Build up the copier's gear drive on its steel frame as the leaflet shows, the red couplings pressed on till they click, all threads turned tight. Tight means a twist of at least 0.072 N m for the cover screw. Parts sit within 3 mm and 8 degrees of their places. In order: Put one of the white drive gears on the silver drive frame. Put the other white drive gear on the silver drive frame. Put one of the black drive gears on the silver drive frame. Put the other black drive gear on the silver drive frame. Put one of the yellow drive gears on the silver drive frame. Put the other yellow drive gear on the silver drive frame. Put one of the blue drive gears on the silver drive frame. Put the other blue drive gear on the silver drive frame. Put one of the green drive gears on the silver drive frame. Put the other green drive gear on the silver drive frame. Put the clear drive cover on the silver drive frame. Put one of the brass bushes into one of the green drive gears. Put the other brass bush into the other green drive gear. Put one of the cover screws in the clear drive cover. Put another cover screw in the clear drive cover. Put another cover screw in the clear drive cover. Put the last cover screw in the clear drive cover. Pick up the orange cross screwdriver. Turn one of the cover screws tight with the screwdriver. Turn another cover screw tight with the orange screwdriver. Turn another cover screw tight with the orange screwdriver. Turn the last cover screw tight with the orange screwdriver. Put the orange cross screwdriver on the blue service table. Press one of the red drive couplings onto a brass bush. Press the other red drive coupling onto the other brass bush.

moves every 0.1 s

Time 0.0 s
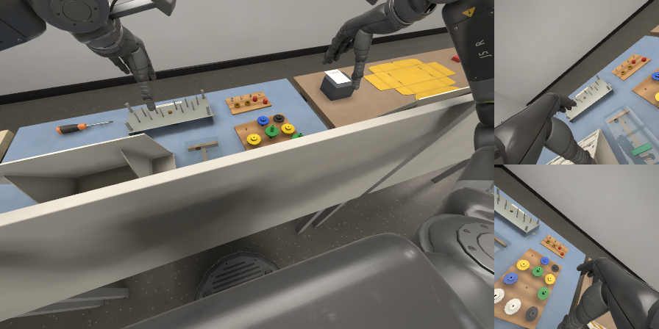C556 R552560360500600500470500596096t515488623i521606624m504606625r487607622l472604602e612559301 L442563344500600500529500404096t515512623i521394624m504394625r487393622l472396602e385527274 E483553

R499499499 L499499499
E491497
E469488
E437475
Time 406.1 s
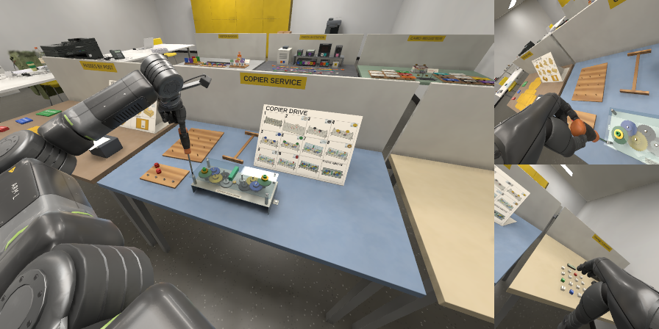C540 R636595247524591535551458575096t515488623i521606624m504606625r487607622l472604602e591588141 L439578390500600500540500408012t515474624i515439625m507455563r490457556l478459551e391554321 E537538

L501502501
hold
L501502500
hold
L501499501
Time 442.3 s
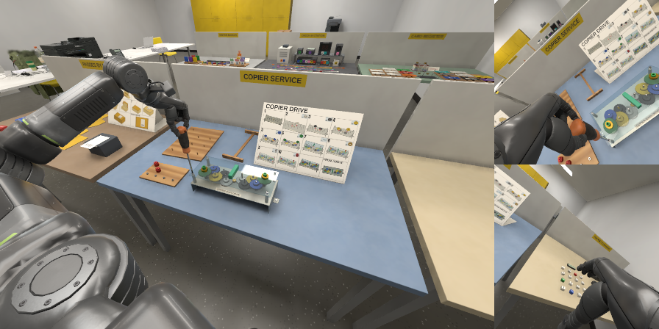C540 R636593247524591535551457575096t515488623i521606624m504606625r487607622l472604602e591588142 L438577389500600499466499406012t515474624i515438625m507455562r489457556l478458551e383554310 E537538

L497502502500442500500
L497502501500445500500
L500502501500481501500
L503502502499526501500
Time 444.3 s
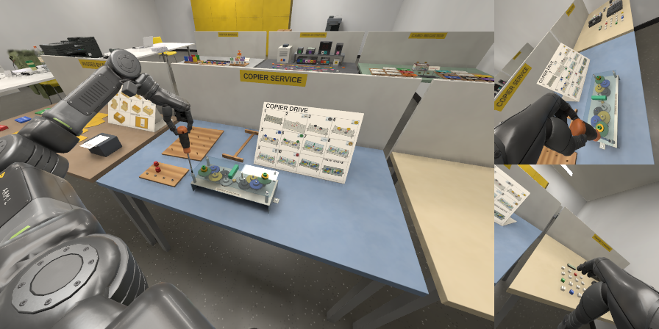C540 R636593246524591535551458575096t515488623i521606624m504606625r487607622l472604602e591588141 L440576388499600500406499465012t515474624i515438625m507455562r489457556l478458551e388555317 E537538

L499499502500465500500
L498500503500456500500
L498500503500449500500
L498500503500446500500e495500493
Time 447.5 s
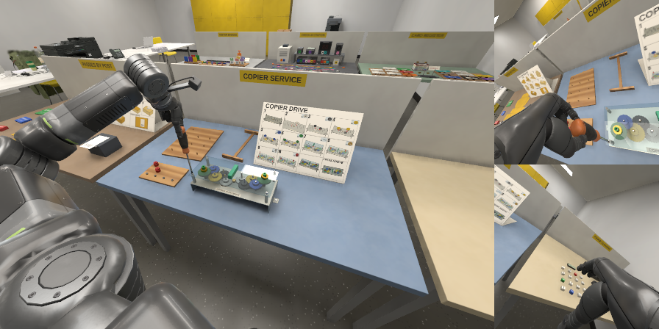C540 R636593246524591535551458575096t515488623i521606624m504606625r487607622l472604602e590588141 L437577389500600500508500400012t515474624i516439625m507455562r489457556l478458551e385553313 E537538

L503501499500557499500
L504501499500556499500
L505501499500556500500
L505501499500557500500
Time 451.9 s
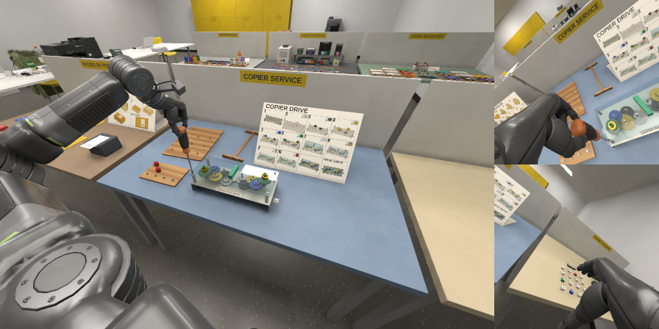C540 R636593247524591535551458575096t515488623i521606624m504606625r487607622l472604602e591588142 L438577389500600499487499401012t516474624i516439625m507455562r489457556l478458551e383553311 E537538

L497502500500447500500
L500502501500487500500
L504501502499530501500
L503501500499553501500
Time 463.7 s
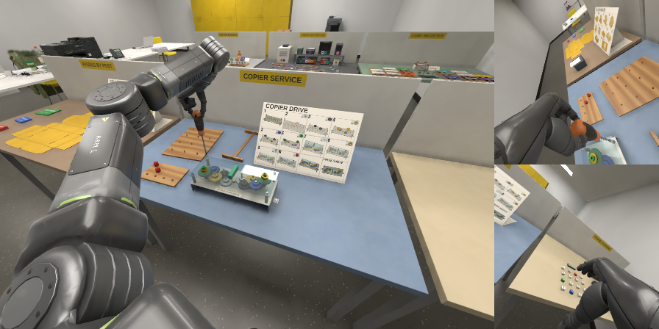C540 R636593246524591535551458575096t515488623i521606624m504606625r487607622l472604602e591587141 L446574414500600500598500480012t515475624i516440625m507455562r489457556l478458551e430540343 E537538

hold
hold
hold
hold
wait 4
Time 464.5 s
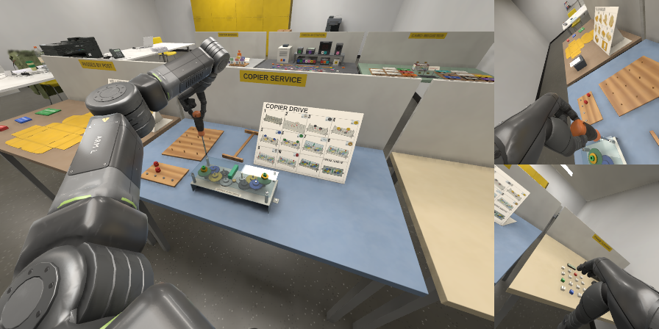C540 R636593246524591535551458575096t515488623i521606624m504606625r487607622l472604602e591587141 L446574414500600500598500480012t515475624i516440625m507455562r489457556l478458551e429540343 E537538

L500500500
hold
hold
L500501499
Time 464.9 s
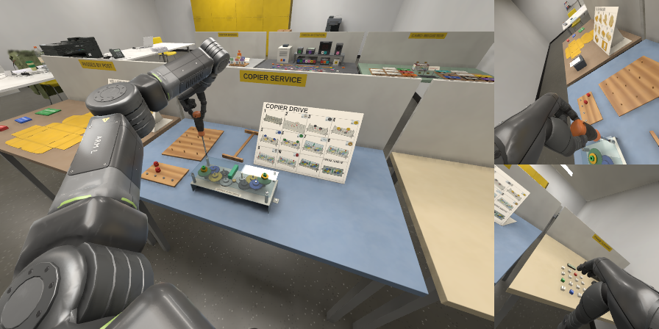C540 R636593246524591535551458575096t515488623i521606624m504606625r487607622l472604602e591587141 L446574414500600500598500480012t515475624i516440625m507455562r489457556l478458551e429540343 E537538

hold
L500502500
L500501500
L500501500
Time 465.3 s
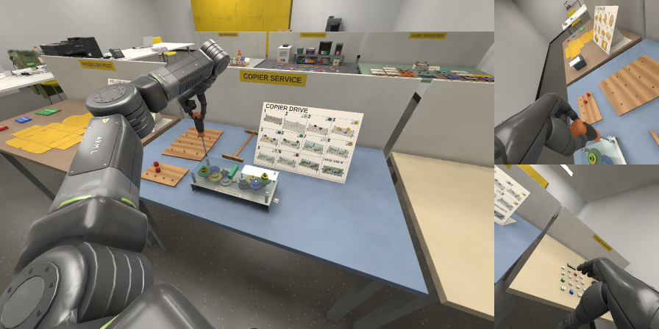C540 R636593246524591535551458575096t515488623i521606624m504606625r487607622l472604602e591587141 L446575414500600500598500480012t515475624i516440625m507455562r489457556l478458551e429541343 E537538

L500501499
L500501499
L500501500
L500499500
hold
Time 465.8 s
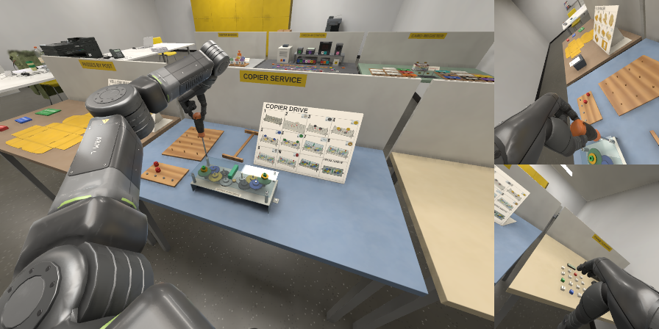C540 R636593246524591535551458575096t515488623i521606624m504606625r487607622l472604602e591587141 L446576413500600500598500480012t515475624i516440625m507455562r489457556l478458551e429541343 E537538

hold
hold
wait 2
L501500501500510500500
L501501502500523500500
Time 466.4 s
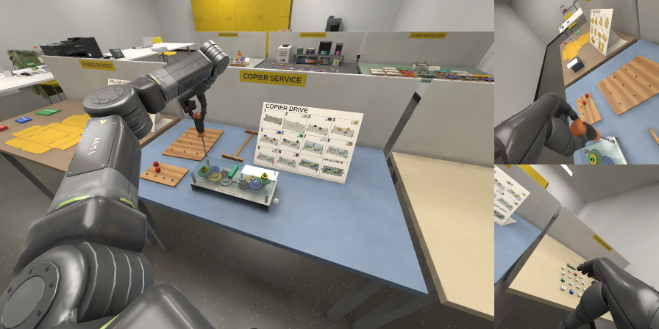C540 R636593246524591535551458575096t515488623i521606624m504606625r487607622l472604602e590587141 L446576414500600500596500472012t515475624i516440625m507455562r489457556l478458551e428541343 E537538

L501501502500538500500
L500501502500548500500
L501501502500554499500
L502501503500556499500e459511478
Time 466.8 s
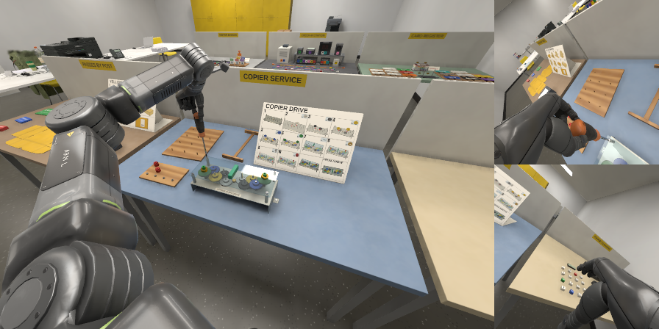C540 R636593247524591535551458575096t515488623i521606624m504606625r487607622l472604602e591587141 L447576415500600500557500418012t515475624i516440625m507455562r489457556l478458551e412545337 E537538

L503501502500557500500
L504501501500557500500
L504502501500557499500
L503501501500552499500
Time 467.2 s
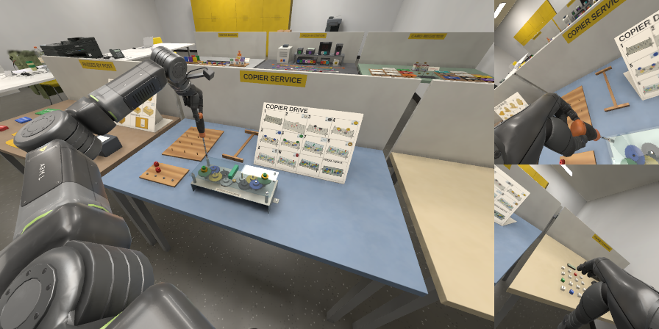C540 R636593247524591535551458575096t515488623i521606624m504606625r487607622l472604602e591587141 L448576415500600499482499402012t515475624i516440625m507455562r489457556l478458551e401549330 E537538

L502500501501534499500
hold
hold
hold
L501498500500498500500
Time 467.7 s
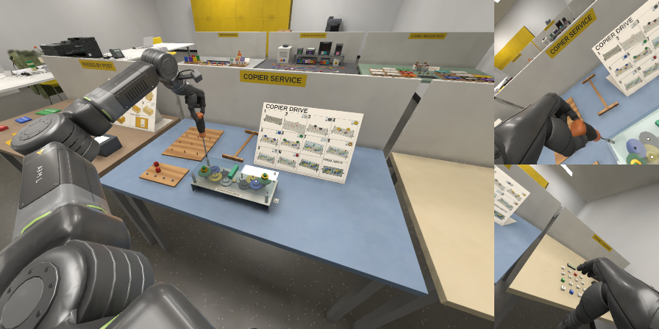C540 R636593247524591535551458575096t515488623i521606624m504606625r487607622l472604602e591587141 L448576415500600500462500407012t515475624i516440625m507455562r489457556l478458551e400550329 E537538

L500497500500495500500
L500497501500490500500
L500498501500485500500
L500498500500475500500i501509497
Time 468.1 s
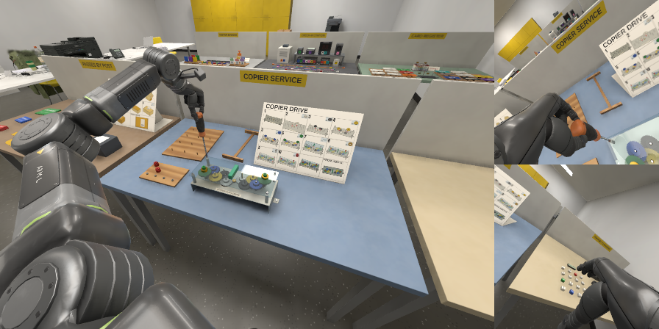C540 R636593246524591535551458575096t515488623i521606624m504606625r487607622l472604602e591587141 L448576415500600500475500403012t515475624i516440625m507455562r489457556l478458551e400550329 E537538

L499499499500464500500e507493504
L499500499500453501500
L498500499499443501500
L499500499499438500500
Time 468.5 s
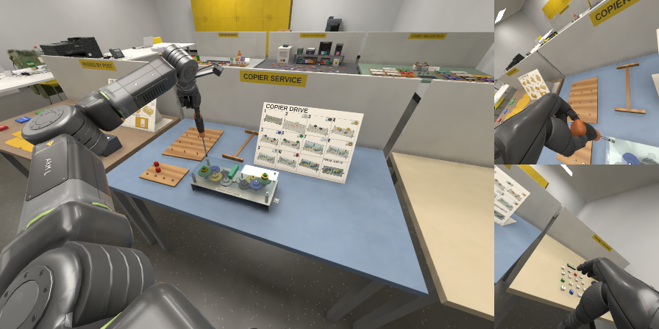C540 R636593247524591535551458575096t515488623i521606624m504606625r487607622l472604602e591587141 L447576415500600500537500407012t515475624i516440625m507455562r489457556l478458551e406547333 E537538

L499500499500437500500e545486524
L499501498500438501500
L499502497499446501500
L500502498499486501500e514496505
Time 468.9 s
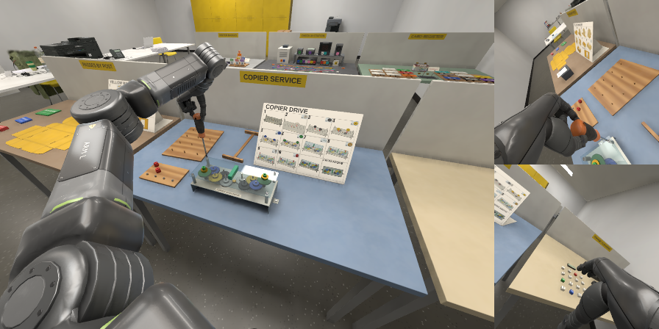C540 R636594247524591535551458575096t515488623i521606624m504606625r487607622l472604602e590587141 L446577414500600501594500465012t515475624i516440625m507455562r489457556l478458551e424543342 E537538

L501501501499530500500
L500501501500556500500
L501501501500562500500
L502501502500564500500
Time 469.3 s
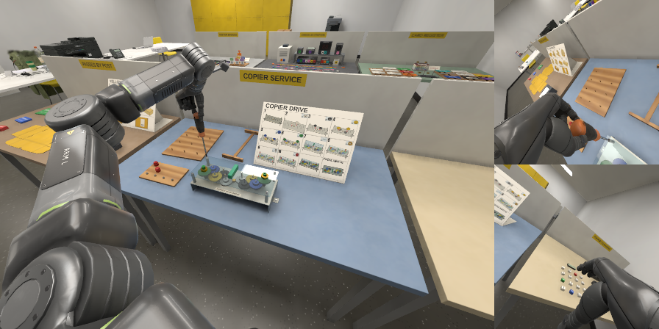C540 R636593246524591535551457575096t515488623i521606624m504606625r487607622l472604602e591587141 L447576415500600500558500419012t515475624i516440625m507455562r489457556l478458551e411545336 E537538

L504501502500564499500e465512478
L504501501500561499500
L504501501500557499500
L502499501501538499500
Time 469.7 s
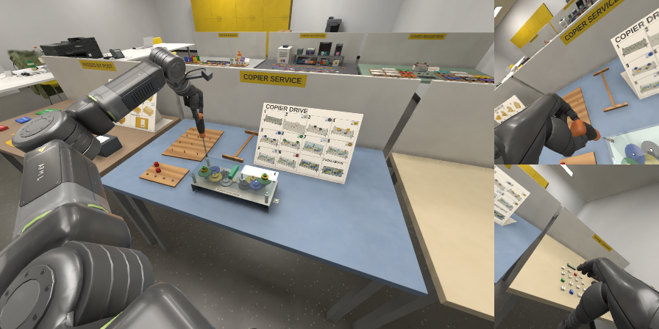C540 R636594247524591535551458575096t515488623i521606624m504606625r487607622l472604602e591587141 L448576415500600499478499402012t515475624i516440625m507455562r489457556l478458551e401549330 E537538

L501497501501515499500
L501497501501497500500
L501497500500488500500
L500498500500478500500
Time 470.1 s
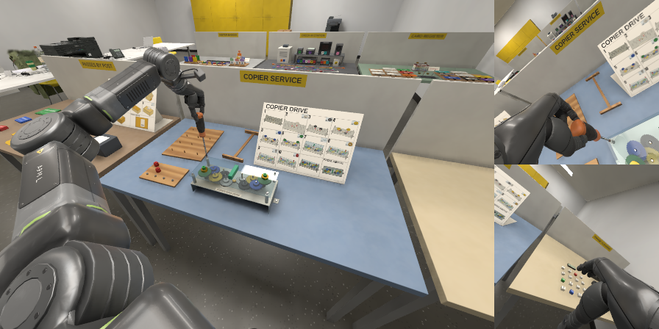C540 R636594246524591535551458575096t515488623i521606624m504606625r487607622l472604602e591587141 L448576415500600500472500404012t515475624i516440625m507455562r489457556l478458551e400550329 E537538

L499499500500468500500
L499500500500455500500
L498501500500445500500e523487515
L498500499500439501500
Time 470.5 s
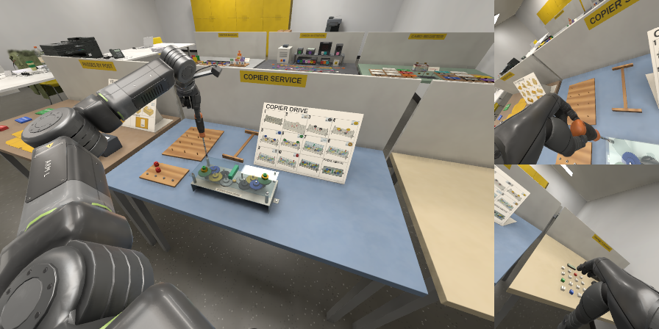C540 R636593247524591535551458575096t515488623i521606624m504606625r487607622l472604602e591587141 L447576415501600500530500405012t515475624i516440625m507455562r489457556l478458551e405547333 E537538

L497500498499437501500
L499501497499437501500
L499501497499439501500e555488522
L500502498499472501500
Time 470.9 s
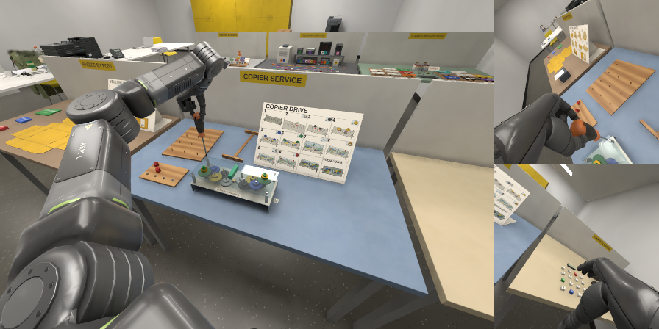C540 R636593246524591535551458575096t515488623i521606624m504606625r487607622l472604602e591587141 L446576414501600500592500462012t515475624i516440625m507455562r489457556l478458551e423542342 E537538

L501501501500519501500
L500501502500551500500
L500501502499562499500
L501501502499565499500e454512475
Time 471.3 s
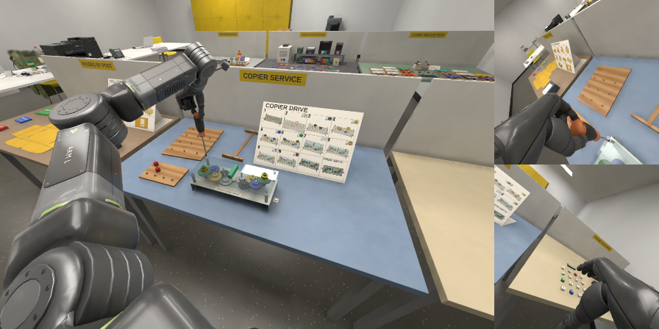C540 R636593246524591535551458575096t515488623i521606624m504606625r487607622l472604602e591587141 L446576415500600500564500423012t515475624i516440625m507455562r489457556l478458551e412544337 E537538

L503501502500564499500
L505501501501562499500
L505501500501558500500
L503500500501546500500
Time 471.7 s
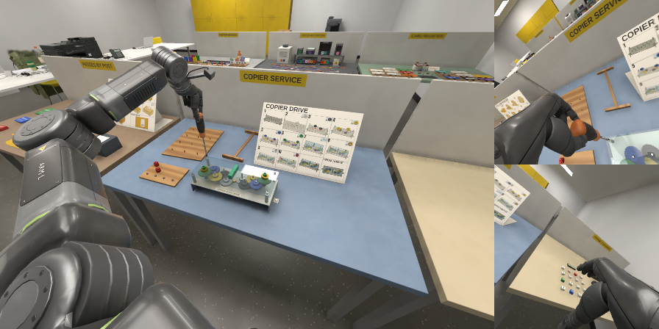C540 R636593247524591535551458575096t515488623i521606624m504606625r487607622l472604602e591587141 L448576415500600500484499401012t515475624i516440625m507455562r489457556l478458551e401549330 E537538

L501498501
L500497501500502499500
L500497501500490499500
L500497500500481500500
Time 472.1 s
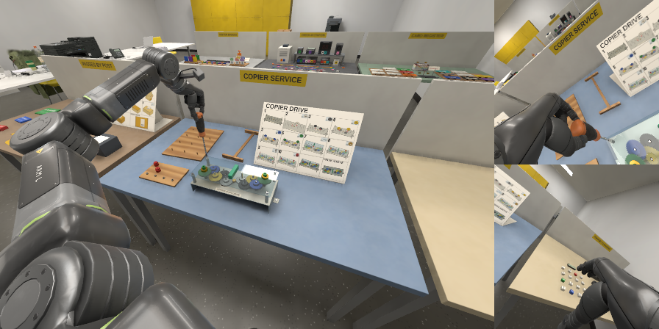C540 R636593246524591535551458575096t515488623i521606624m504606625r487607622l472604602e591587141 L448576415500600500471500404012t515475624i516440625m507455562r489457556l478458551e400550329 E537538

L500498500500471500500
L499499500500459500500
L498501500500448501500e519488512
L498501499500440501500
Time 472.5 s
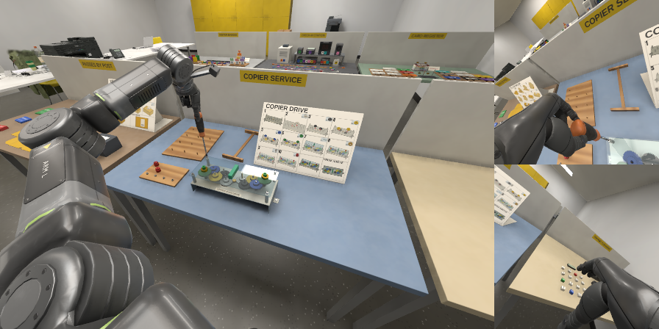C540 R636593246524591535551458575096t515488623i521606624m504606625r487607622l472604602e591587141 L447576415501600500524500403012t515475624i516440625m507455562r489457556l478458551e404547332 E537538

L498500498500437501500
L499501498499437501500
L499501497499437501500e555487523
L500502497499459501500
